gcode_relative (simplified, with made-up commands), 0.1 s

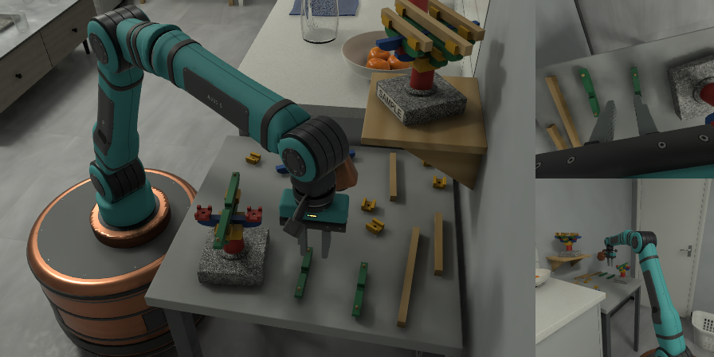R 712 -516 120, 0 0 -100, -100 8 0, 27. Base. Camera 762 -1138 805, -15 76 -64, 99 14 -7

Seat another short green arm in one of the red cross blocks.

G91 G1 X15.7 Y-5.6 Z-11.5 A0.1 B0.2 C-0.7 S27.4
